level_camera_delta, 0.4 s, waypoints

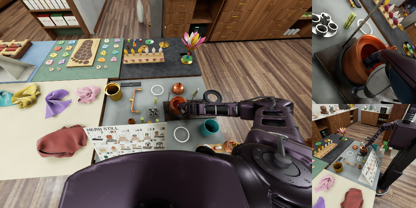R 180 676 303, 9 99 -10, -32 13 94, 46, tips 13 10 104, 20 68 105, 5 68 106, -8 33 55, -18 32 50. Base. Camera 776, 0 88 48, 100 0 0

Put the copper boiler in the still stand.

R501471501500500500516t500492500i500508500m500508500r500502505l500500500 B500500500
